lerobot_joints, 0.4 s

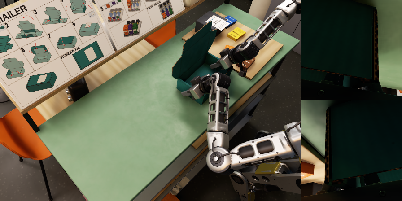R joints 98 21 -118 105 50 -65 102, 514 -61 24, 61 -1 -80, 2 100 0, 30. L joints 42 36 -50 112 26 -85 52, 519 160 26, 62 -1 -79, 2 100 0, 30. Torso joints 384. Base. Camera 183 797 925, 38 -44 -81, -76 -65 0
{"right_j1.pos": 98.1, "right_j2.pos": 20.7, "right_j3.pos": -118.5, "right_j4.pos": 104.9, "right_j5.pos": 49.5, "right_j6.pos": -65.1, "right_j7.pos": 102.2, "right_grip.pos": 27, "left_j1.pos": 41.9, "left_j2.pos": 36.1, "left_j3.pos": -50.2, "left_j4.pos": 112.2, "left_j5.pos": 25.9, "left_j6.pos": -85.3, "left_j7.pos": 51.9, "left_grip.pos": 27, "t1.pos": 384.4, "forward.pos": 0.0, "left.pos": 0.0, "turn_left.pos": 0.0}

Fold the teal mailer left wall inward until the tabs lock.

{"right_j1.pos": 101.8, "right_j2.pos": 22.4, "right_j3.pos": -115.8, "right_j4.pos": 107.1, "right_j5.pos": 53.7, "right_j6.pos": -67.1, "right_j7.pos": 99.4, "right_grip.pos": 27, "left_j1.pos": 45.7, "left_j2.pos": 35.4, "left_j3.pos": -47.9, "left_j4.pos": 113.4, "left_j5.pos": 31.6, "left_j6.pos": -92.1, "left_j7.pos": 50.6, "left_grip.pos": 27, "t1.pos": 384.4, "forward.pos": 0.1, "left.pos": 0.1, "turn_left.pos": 0.0}
